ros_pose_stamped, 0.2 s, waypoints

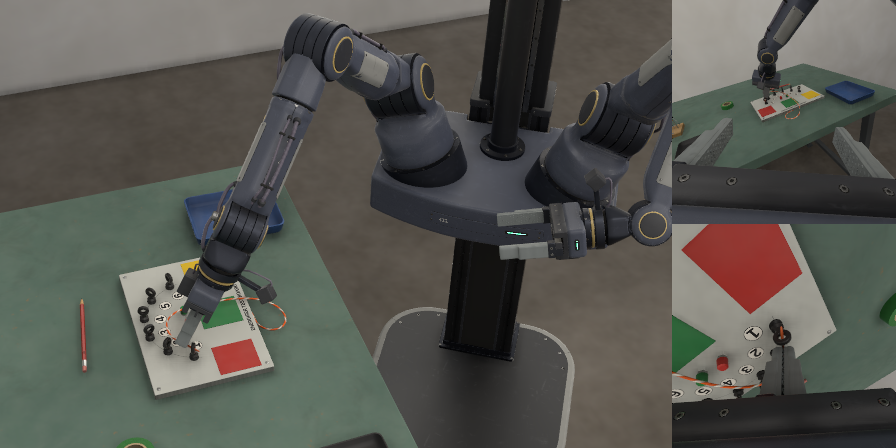R 613 -433 901, 34 -36 -87, 94 12 31, 0. L 419 51 1074, 19 -96 -18, -96 -14 -25, 110. Camera 1802 107 2233, -74 -18 -64, -25 97 2
right_pose: {position: {x: 0.6131, y: -0.4330, z: 0.9011}, orientation: {x: 0.662, y: 0.705, z: -0.016, w: 0.254}}
right_gripper: {position: 0.0004}
left_pose: {position: {x: 0.4192, y: 0.0510, z: 1.0739}, orientation: {x: 0.525, y: -0.562, z: 0.542, w: 0.339}}
left_gripper: {position: 0.1100}

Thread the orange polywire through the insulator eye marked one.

right_pose: {position: {x: 0.6136, y: -0.4283, z: 0.9002}, orientation: {x: 0.662, y: 0.704, z: -0.015, w: 0.257}}
right_gripper: {position: 0.0304}
left_pose: {position: {x: 0.4191, y: 0.0510, z: 1.0740}, orientation: {x: 0.524, y: -0.562, z: 0.543, w: 0.338}}
